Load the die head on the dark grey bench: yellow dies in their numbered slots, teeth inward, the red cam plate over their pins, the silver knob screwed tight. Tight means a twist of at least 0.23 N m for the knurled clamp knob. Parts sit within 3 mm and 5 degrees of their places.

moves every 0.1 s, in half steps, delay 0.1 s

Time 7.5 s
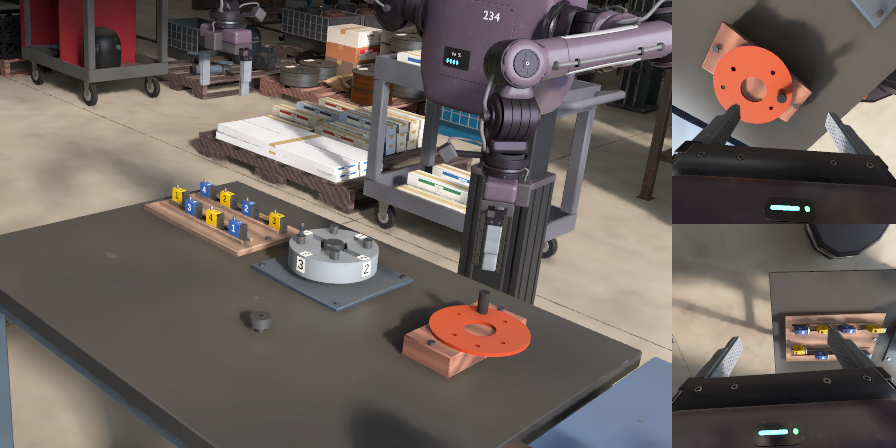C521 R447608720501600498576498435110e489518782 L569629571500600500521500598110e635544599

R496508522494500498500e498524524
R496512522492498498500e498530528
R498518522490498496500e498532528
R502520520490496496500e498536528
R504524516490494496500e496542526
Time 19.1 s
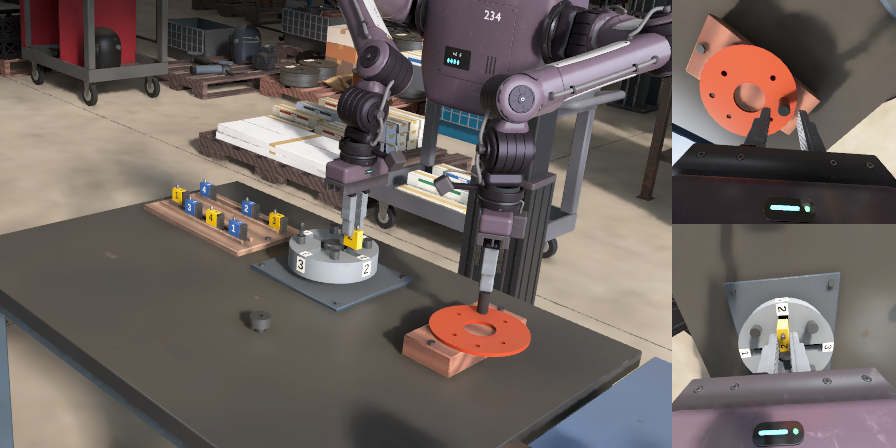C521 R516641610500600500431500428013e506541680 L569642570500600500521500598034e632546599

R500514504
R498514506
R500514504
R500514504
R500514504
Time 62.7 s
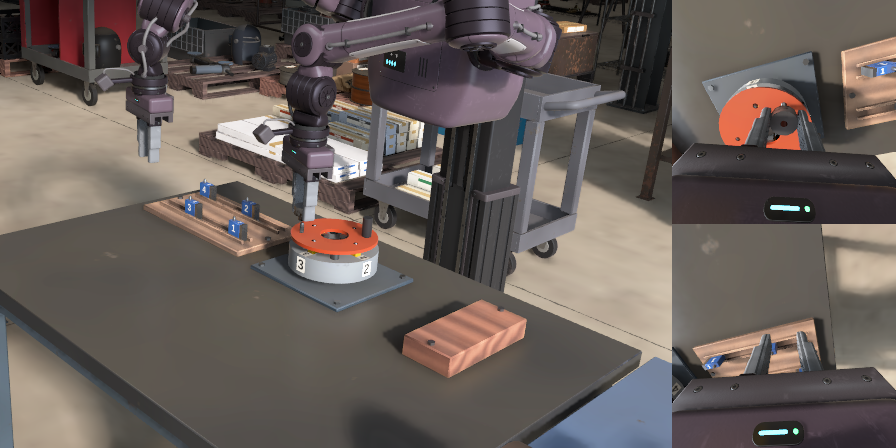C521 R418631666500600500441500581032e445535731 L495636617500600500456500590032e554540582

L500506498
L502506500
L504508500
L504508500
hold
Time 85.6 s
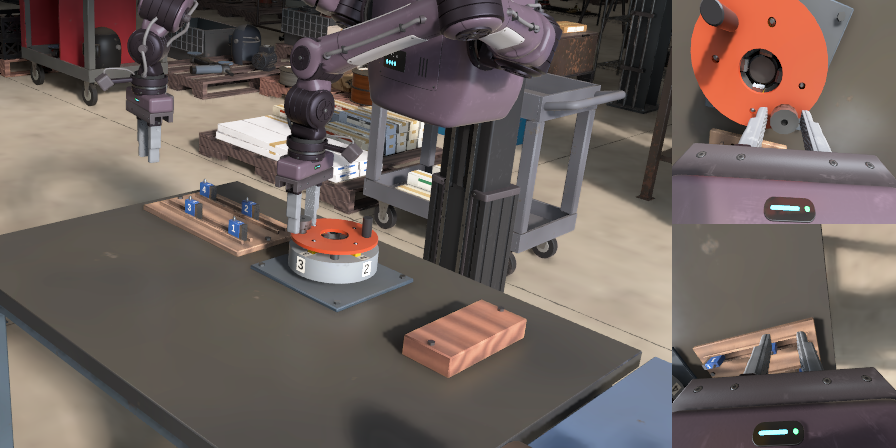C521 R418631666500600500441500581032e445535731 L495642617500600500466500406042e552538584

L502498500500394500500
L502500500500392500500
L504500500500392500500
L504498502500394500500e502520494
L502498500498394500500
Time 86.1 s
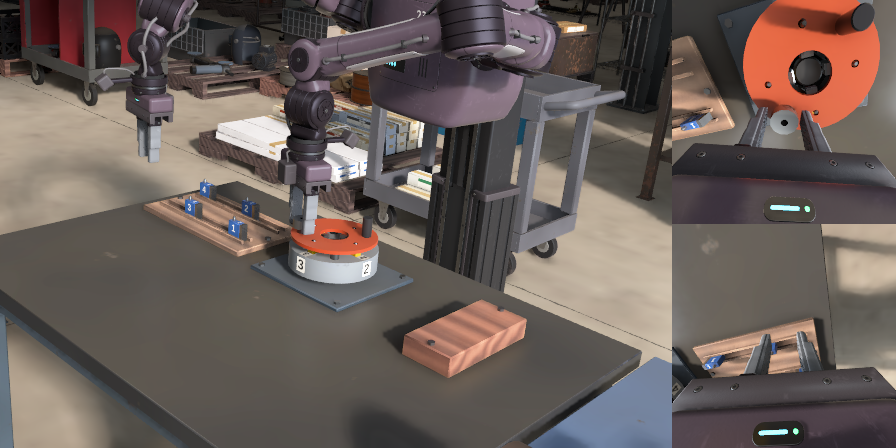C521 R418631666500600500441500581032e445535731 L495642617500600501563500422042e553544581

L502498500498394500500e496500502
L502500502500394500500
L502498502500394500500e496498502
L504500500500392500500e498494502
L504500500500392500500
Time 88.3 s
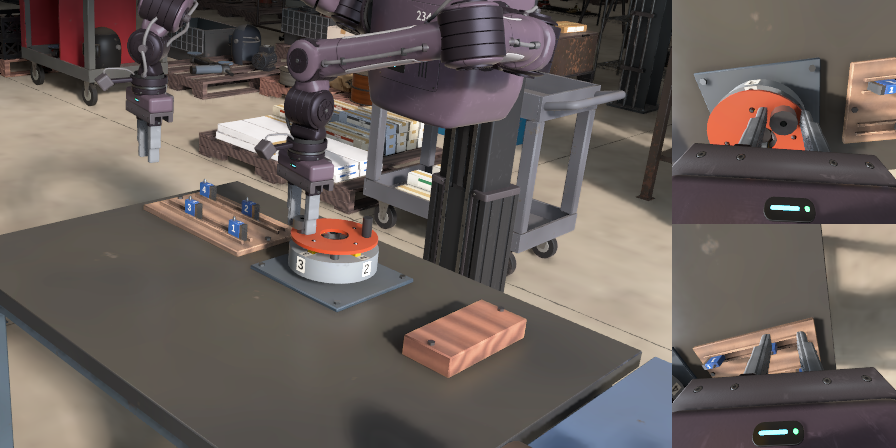C521 R418631666500600500441500581032e445535731 L495642617500600500444500583042e553547581

hold
L502498500500500500494
hold
hold
hold
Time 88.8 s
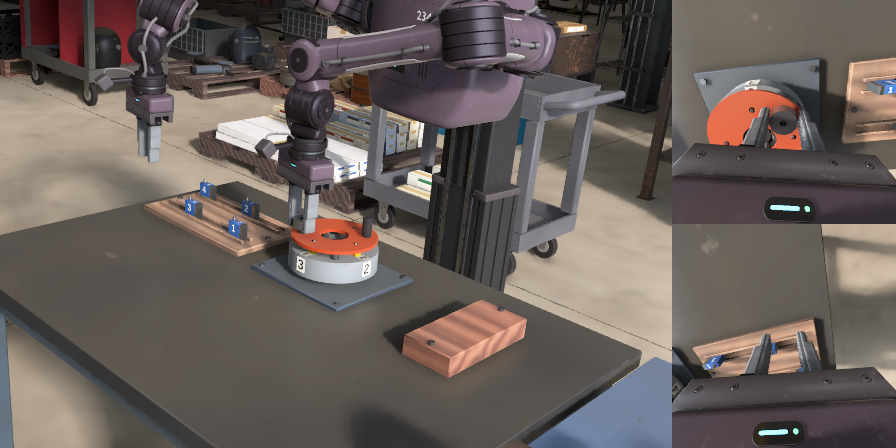C521 R418631666500600500441500581032e445535731 L494642617500600500444500583036e553547581

L504500500
hold
L502500502500500500494
hold
L502500502500508500494
L502500502500546500500
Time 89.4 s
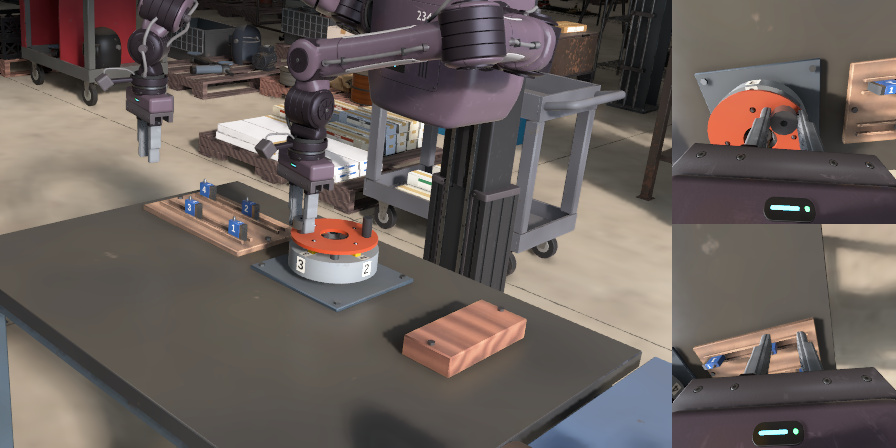C521 R418631666500600500441500581032e445535731 L494642617500600500446500584032e553547581

L502500502500586500500e494482506
L502500502500604500500
L502500502500606500500
L502500502500606500500e494474510
L502500500500600500500
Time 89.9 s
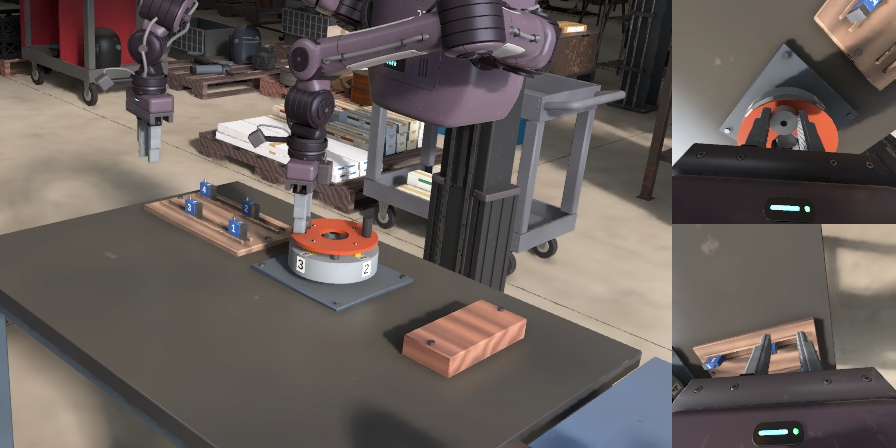C521 R418632666500600500441500581032e445535731 L494642617500600500536500593032e552541583

L502500500500562500500
hold
L502500500500502500500
hold
L502500500500508500500
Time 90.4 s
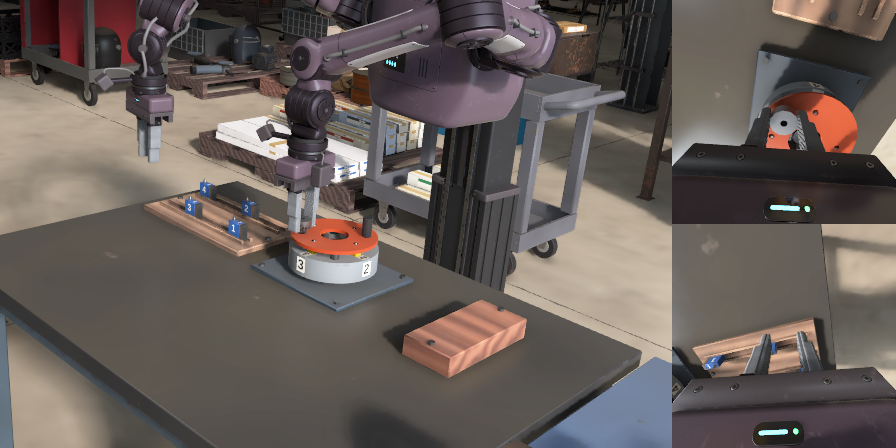C521 R418631666500600500441500581032e445535731 L494642617500600500560500580032e552539583

L502500500500546500500
L502500500500586500500e492482510
L502500500500604500500
L502500500500606500500e490474516
L502500500500608500500
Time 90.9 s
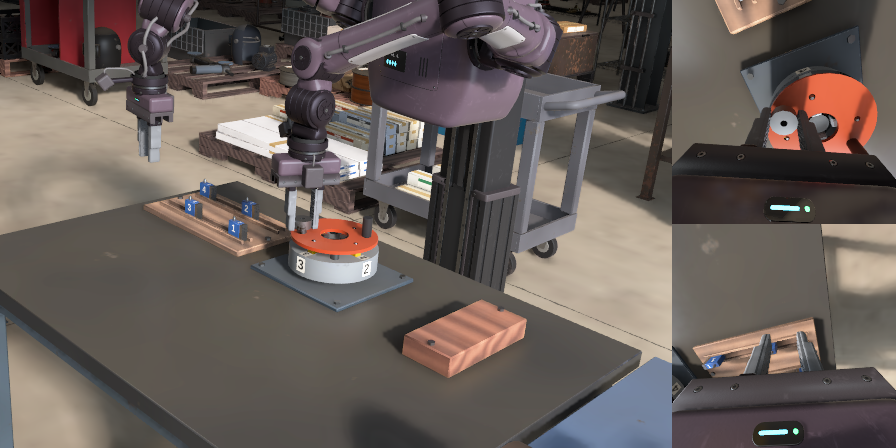C521 R418631666500600500441500581032e445535731 L495642617500600500598500518033e551534586

L502500498500602500504
L502498498500564500500
L502498500500522500504
hold
hold
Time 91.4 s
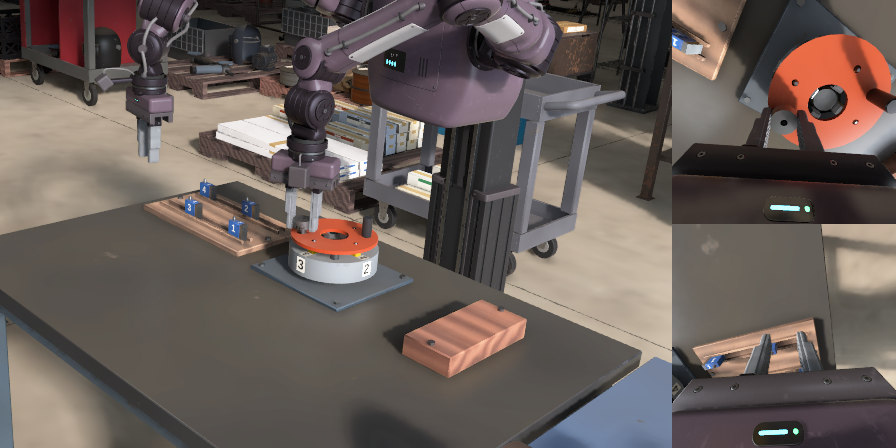C521 R418631666500600500441500581032e445535731 L495642617500600500596500471031e550531587

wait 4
L502498502500504502519
hold
hold
hold
L502498500500502500500
hold
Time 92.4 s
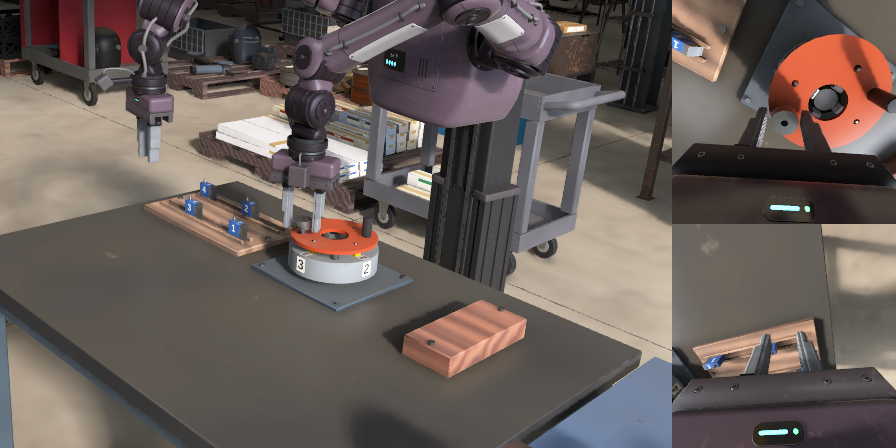C521 R418631666500600500441500581032e445535731 L495642617500600500595500470050e550531587

L502486500
L504458500
L504434500e520462508
L502420500e524454512
L504420502
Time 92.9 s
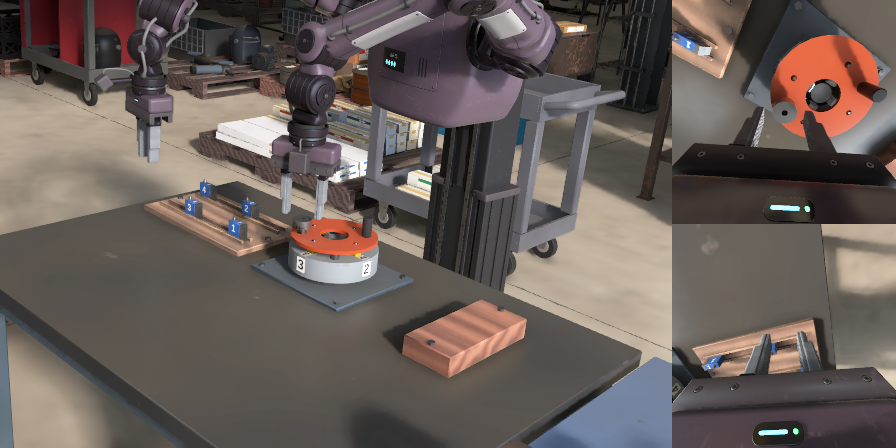C521 R418632666500600500441500581032e445535731 L494631617500600500595500469050e555524589

L504430502
L502452500
L502478500
hold
hold
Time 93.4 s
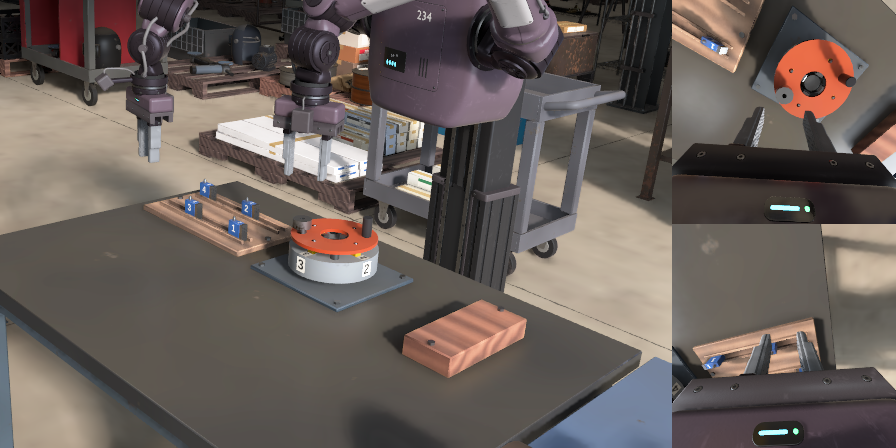C521 R418631666500600500441500581032e445535731 L495618617500600500595500469050e559519590

hold
hold
L504500500
hold
hold
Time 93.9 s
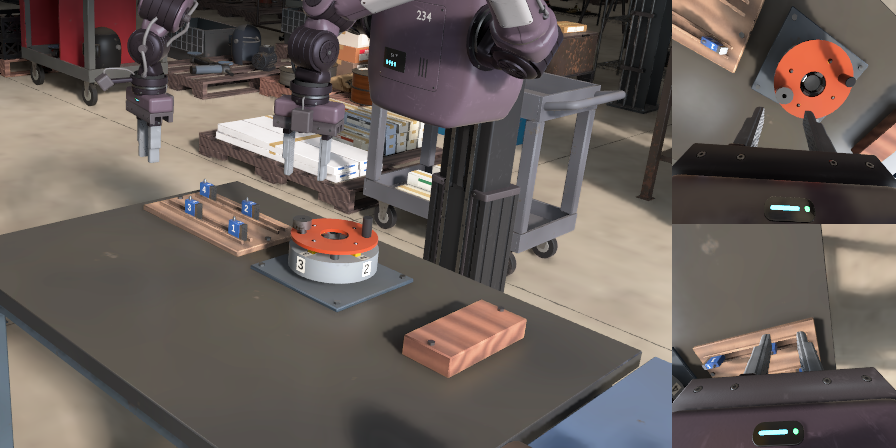C521 R418631666500600500441500581032e445535731 L495618617500600500595500469050e559519590

L502500500
hold
L504500500
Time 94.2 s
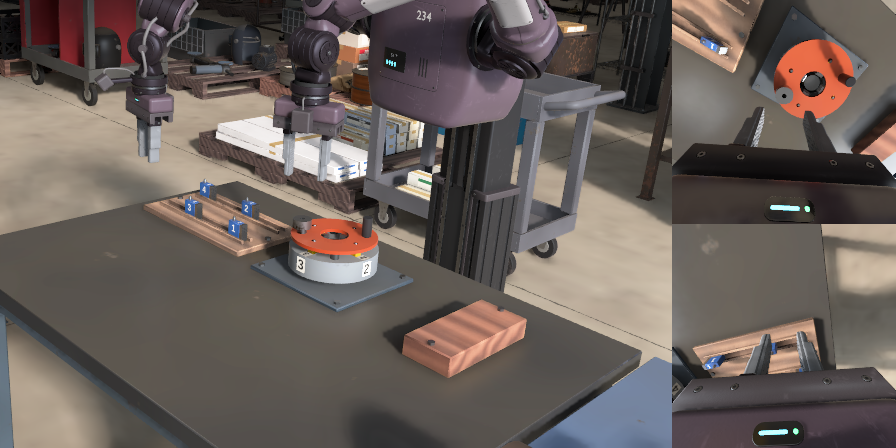C521 R418631666500600500441500581032e445535731 L494619617500600500595500469050e559519590

done
